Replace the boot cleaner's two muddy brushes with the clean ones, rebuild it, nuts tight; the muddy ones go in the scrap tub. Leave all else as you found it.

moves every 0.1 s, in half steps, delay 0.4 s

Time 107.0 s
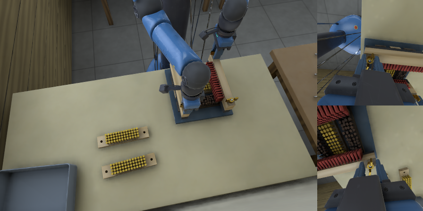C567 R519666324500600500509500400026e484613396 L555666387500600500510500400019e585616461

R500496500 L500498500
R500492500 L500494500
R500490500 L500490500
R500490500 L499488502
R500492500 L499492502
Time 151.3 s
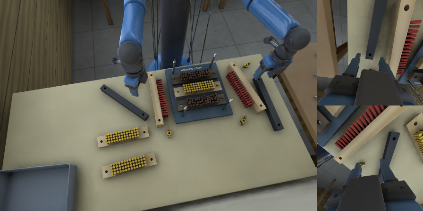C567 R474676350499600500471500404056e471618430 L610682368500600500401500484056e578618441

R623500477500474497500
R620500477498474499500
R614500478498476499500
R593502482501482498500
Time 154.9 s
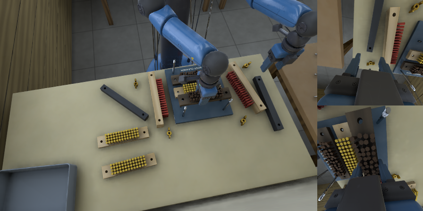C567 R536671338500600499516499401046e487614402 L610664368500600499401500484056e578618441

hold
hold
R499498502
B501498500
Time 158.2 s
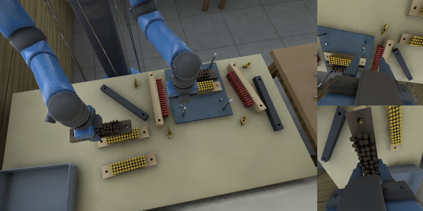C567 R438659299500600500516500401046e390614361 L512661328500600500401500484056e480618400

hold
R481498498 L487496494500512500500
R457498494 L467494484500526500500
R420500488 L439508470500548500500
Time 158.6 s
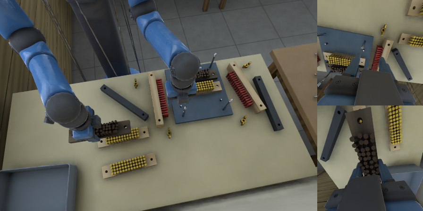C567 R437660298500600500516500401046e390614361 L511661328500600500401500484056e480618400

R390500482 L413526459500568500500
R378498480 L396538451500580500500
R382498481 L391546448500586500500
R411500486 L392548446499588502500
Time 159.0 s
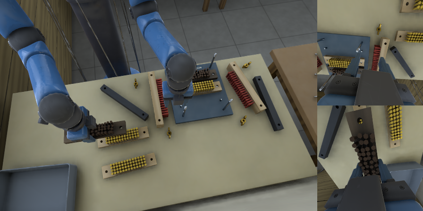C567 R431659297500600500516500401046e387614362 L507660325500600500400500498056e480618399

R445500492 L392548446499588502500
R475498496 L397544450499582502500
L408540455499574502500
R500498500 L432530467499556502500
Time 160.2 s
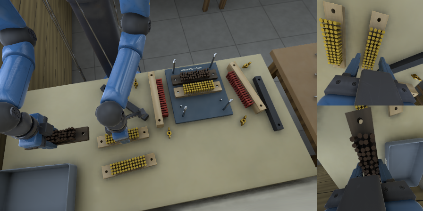C567 R400660292500600500516500401046e377617367 L459681302500600500475500597056e475616380

L502542504
L502556501
L502548501
L502530501
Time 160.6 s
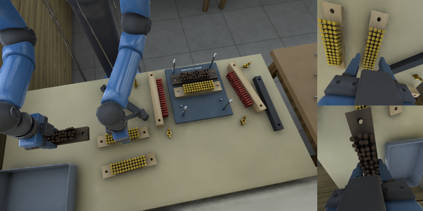C567 R400660292500600500516500401046e377617367 L459683302500600500477500597056e475616380

L499514502
L499504502
hold
hold
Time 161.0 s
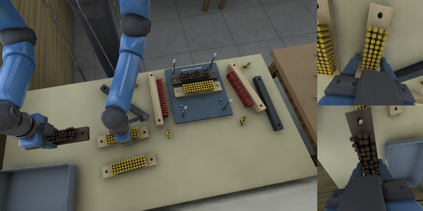C567 R400660292500600500516500401046e377617367 L459693302500600500478500598063e474615379

L500498500500500500475
hold
hold
hold
hold
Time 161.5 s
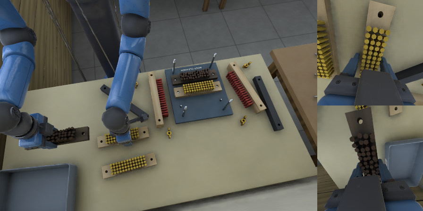C567 R400660292500600500516500401046e378617367 L459694302500600500478500598063e474615379

hold
hold
hold
L500492500
L500478500
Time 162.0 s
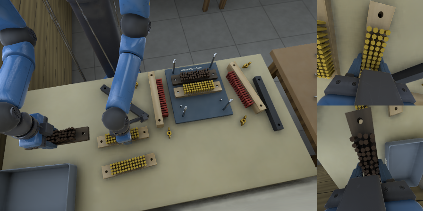C567 R400660292500600500516500401046e378617367 L459694302500600500478500598047e474615378

L500458500
L500436500
L503424502
L511426506
L529436512
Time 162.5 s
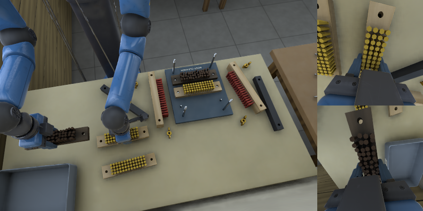C567 R400660292500600500516500401046e378617367 L459691302500600500478500598047e474615379

L553446524
L555448530
L535446533
L510450526
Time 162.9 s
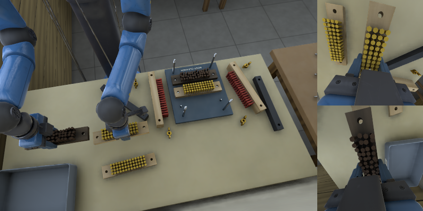C567 R400660292500600500516500401046e378617367 L461675303500600500478500598047e475616382

L489462517
L484478508
L490492503
hold
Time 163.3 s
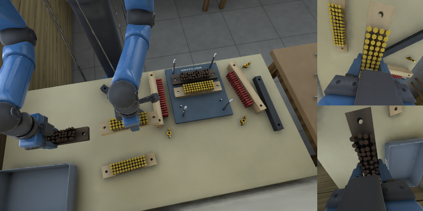C567 R400660292500600500516500401046e378617367 L470663310499600500478500598047e478617388

hold
hold
hold
hold
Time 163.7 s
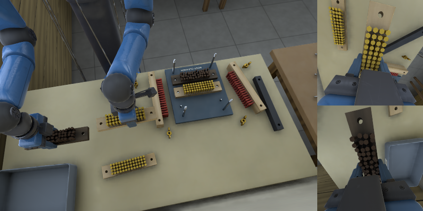C567 R400660292500600500516500401046e377617367 L468660311500600500478500598047e477617389

B499499507
B498498519
B497497533
B497495545
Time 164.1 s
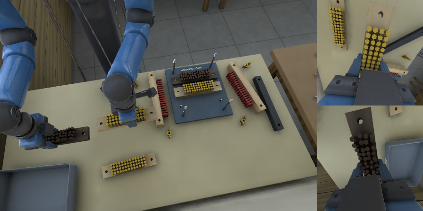C567 R400660292500600500516500401046e378617367 L468660311500600500478500598047e477617389

B496494555
B495493563
B494493569
B494493572
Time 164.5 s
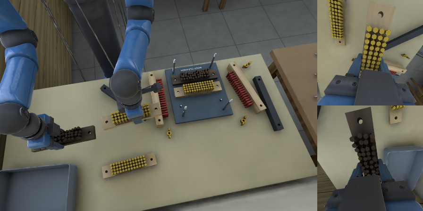C567 R408660292500600500523500403046e379617366 L474660315500600500471500596047e478617393

B494493573
B494492571
B495493566
B495494559
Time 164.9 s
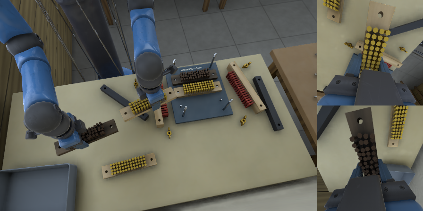C567 R429660293500600500542500409046e386617360 L489660329500600500452500588047e477617405

B496495550
B497496540
B498497527
B499499513
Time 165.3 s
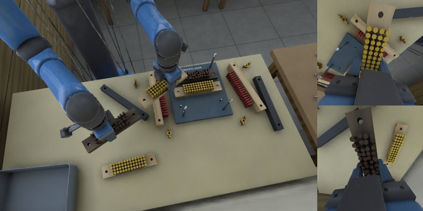C567 R451660299500600500561500420046e394617355 L502660347500600500435500576047e474617419

hold
hold
hold
hold
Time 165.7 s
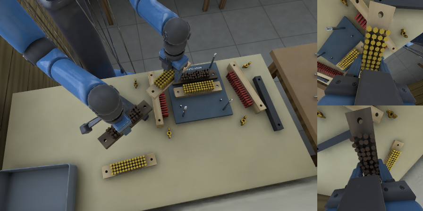C567 R461660303500600500569500427046e400617353 L506660357500600500427500568047e470617427

R497498500
R485500490500504500500
R467504477500508500500
R441508456500512500500
R415510436500518500500
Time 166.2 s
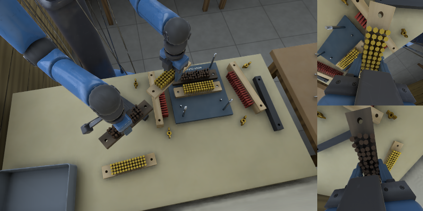C567 R461660303500600500569500427046e400617353 L507660357500600500427500568047e470617427

R403512426500522500500
R397514424499522502500
R395514423499522502500
R397514421499522502500
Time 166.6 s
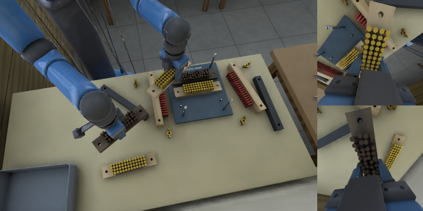C567 R454661298500600500565500424046e397617353 L507660357500600500427500568047e470617427

R397514421499524502500
R395514420499524502500
R394514422499522502500
R397512421499522502500
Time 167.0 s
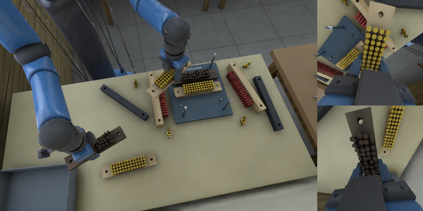C567 R431664281501600501551500414046e394617350 L506660357500600500427500568047e470617427

R397512421499524502500
R397512421500522500500
R400512424500522500500
R408512430499520502500
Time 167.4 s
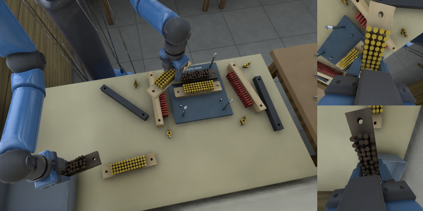C567 R409668264500600500535500406046e391615341 L507660357500600500427500568047e470617427

R431510448497514500500
R458508467497510500500
R481504485
hold
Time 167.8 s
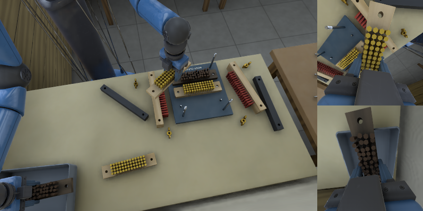C567 R386671247501600501518501402046e386610326 L506660357500600500427500568047e470617427

hold
hold
R500498500
R500506500
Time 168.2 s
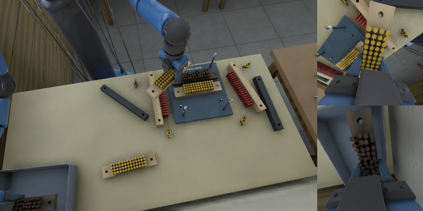C567 R375674239501600500510500401046e382606318 L506660357500600500427500568047e470617427

R500520500
R500542500
R498566499
R497568500
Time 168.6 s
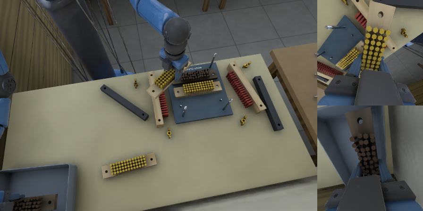C567 R375673239500600500510500401046e382606318 L506660357500600500427500568047e470617427

R497550500
R500534500
R500522500
R500512503
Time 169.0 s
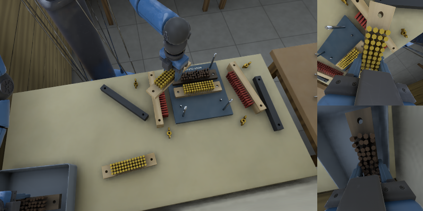C567 R375683238500600500511500401046e382604315 L506660357500600500427500568047e470617427

hold
hold
hold
R500500500500500500510
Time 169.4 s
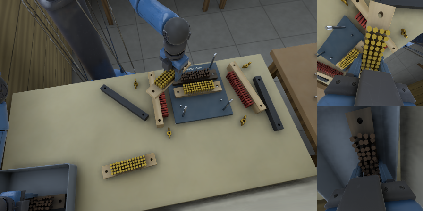C567 R375692238500600500511500401046e382602312 L506660357500600500427500568047e470617427

R500500500500500500509
hold
hold
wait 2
R500496500
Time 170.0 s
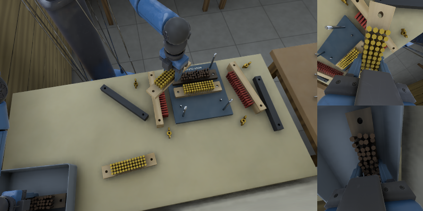C567 R375693239500600500511500401046e382602312 L506660357500600500427500568047e470617427

R500482500
R500466500
R499444502
R499426502
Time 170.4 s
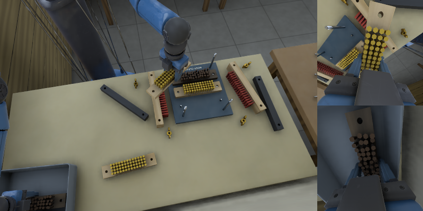C567 R375693239500600500511500401055e382602311 L506660357500600500427500568047e470617427

R498422506
R493432512
R482464532
R473496547
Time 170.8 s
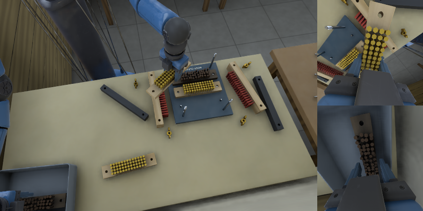C567 R375683238500600499510499401055e382604315 L506660357500600500427500568047e470617427

R474514546
R480514535
R490508520
R498504506
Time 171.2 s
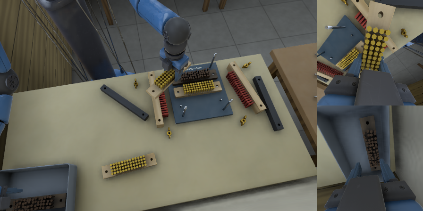C567 R372672243500600499510499401055e382608322 L507660357500600500427500568047e470617427

hold
hold
B501501501
B505507509
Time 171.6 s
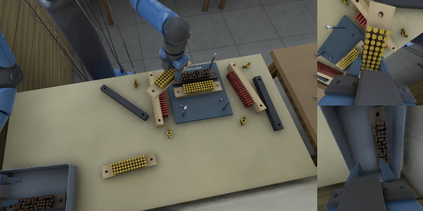C567 R369674250500600499510499401055e381611329 L506660357500600500427500568047e470617427

B513519524
B521531539
R513494503500500503500 B526538548
B526538549
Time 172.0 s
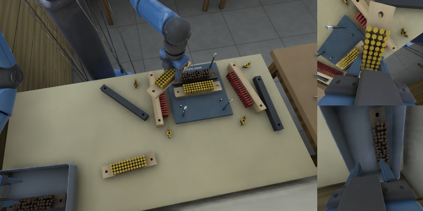C567 R370675249500600500511500401055e381611328 L507659358500600500427500568047e471617427

B522533542
B515523529
B506509513
hold
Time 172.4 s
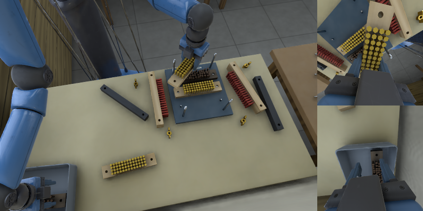C567 R407675248500600500523500403055e405611328 L530659373500600500419500558047e483617436

hold
hold
hold
hold
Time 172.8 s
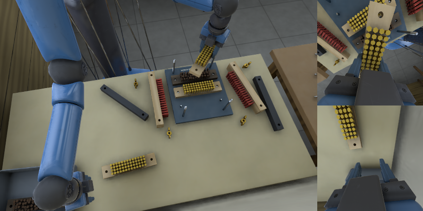C567 R431674251499600500530500405055e426611330 L544660385499600499415500552047e494617445

hold
hold
hold
hold
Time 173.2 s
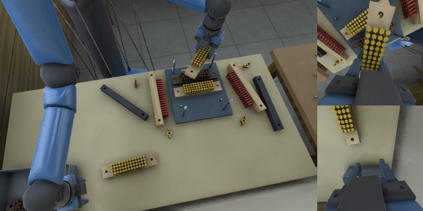C567 R428675250500600500530500405055e424611330 L541659383500600500415500552047e492617444

R509502512 L515492504 B500500500
R526500531 L542490515
R550498557500502500500 L579494529
R566498578 L607498541
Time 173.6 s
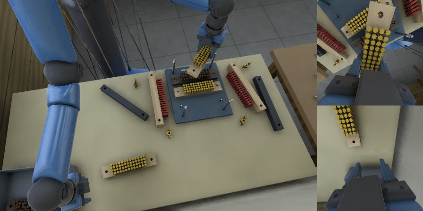C567 R429675250500600500530500405055e425611330 L542660383500600500415500552047e493617444

R575500589500504500500 L615500545
R577502593 L610500541
R577502593500502500500 L583502530
R578502595501504498500 L554504519
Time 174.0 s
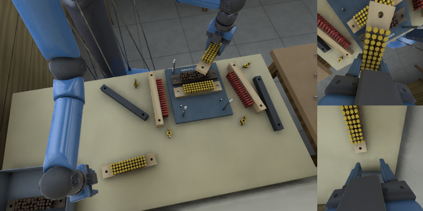C567 R436675259500600500529500404055e426613337 L554658388499600500415500552047e497617442

R578502595501504498500 L525502510
R580502596
R580502596501504498500
R580502596
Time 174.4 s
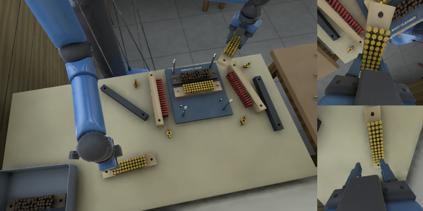C567 R452675277499600499527499404055e428617354 L574659395499600500415500552047e509614439

R581502594501504498500
R581502594
R581502594501502498500
R581502594501504498500
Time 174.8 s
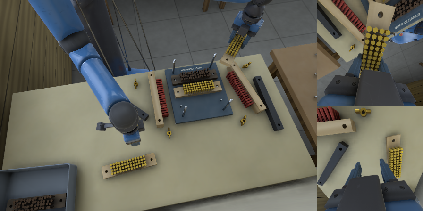C567 R471675301500600499524499403055e424618365 L578660396500600500415500552047e511613438

R581500594
R581500594503502500500
R583502596503504500500
R583502596501504498500
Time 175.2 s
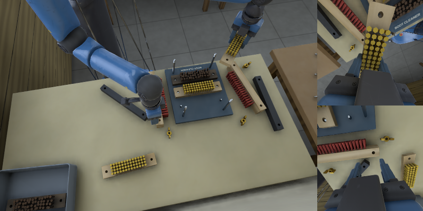C567 R489676322499600499522499402055e422618367 L577660396500600500415500552047e511613438

R583502596501504498500
R581500594
R578500592501502498500
R571500584501502498500
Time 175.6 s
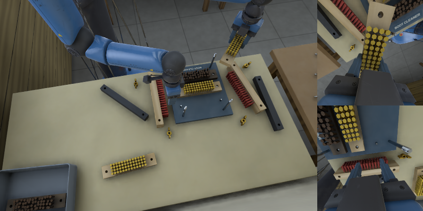C567 R507676343499600499519500402055e428618364 L577659396500600500415500552047e511613438

R553500562503502500500
R534502537503502500500
R516502518
hold
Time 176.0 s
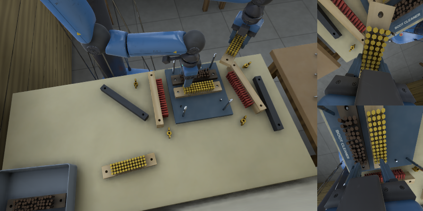C567 R523676364500600499517499402055e442616365 L578660396500600500415500552047e511613438

hold
hold
R503510500
R506524502
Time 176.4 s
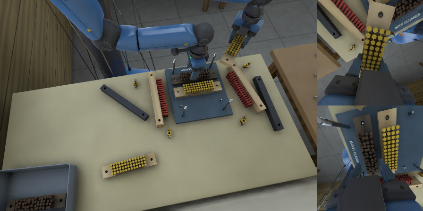C567 R530677371499600500516500401055e450614367 L578660396500600500415500552047e511613438

R504542501
R502554501
R500546500
R498530499
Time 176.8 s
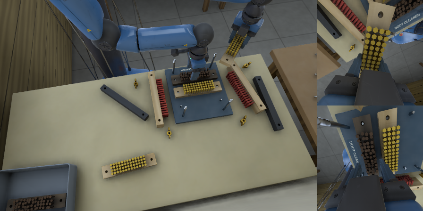C567 R530679371500600500516500401055e450614367 L577659396500600500415500552047e510613438

R498514499
hold
hold
hold
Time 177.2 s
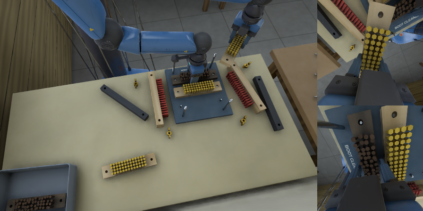C567 R531689371500600500516500401055e453613367 L578660396500600500415500552047e510613438

hold
R499500502500500500482
hold
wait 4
R500490500
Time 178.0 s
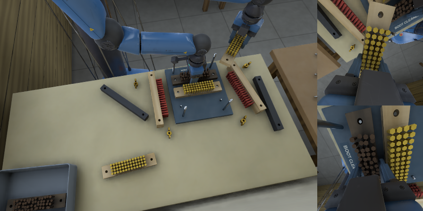C567 R531690371500600500516500401055e453613367 L578660396500600500415500552047e511613438

R500474500
R500450500
R498426499
R486420489498510499500
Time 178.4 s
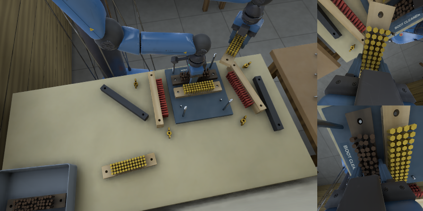C567 R531690371500600500516500401046e453613367 L578660396500600500415500552047e511613438

R463430473500524500500
R437444453500536500500 L492498497500504500500
R418454436499548502500 L479494488500512500500
R406460429499556502500 L455492473500526500500
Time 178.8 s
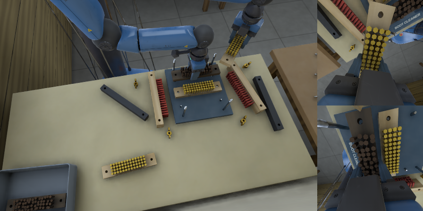C567 R530677371500600500515500401046e451614367 L578660396500600500415500552047e511613438

R404462427500560500500 L428494456500544500500
R402466428500560500500 L408494445500558500500
R400474427499560502500 L397496440500564500500
R401486425499560502500 L399506441499562502500
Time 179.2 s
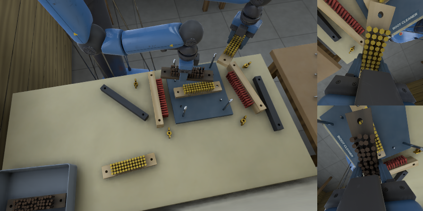C567 R516665360500600500485500401046e439617365 L575659394500600500419500558047e510613438

R401500425499562502500 L406520444499560502500
R401510425499562502500 L426546455499548502500
R401512422499562502500 L449576470499530502500
R401512422499562502500 L472578483499518502500
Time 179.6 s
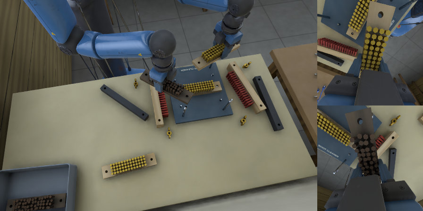C567 R494658344501600500443501418046e421618366 L554659382500600500452500588047e501615439

R401514425499562502500 L488558493
R400514424499562502500 L496534499498502499500
R398514422499562502500 L499514502
R398514422499560502500 L500500500500500500500
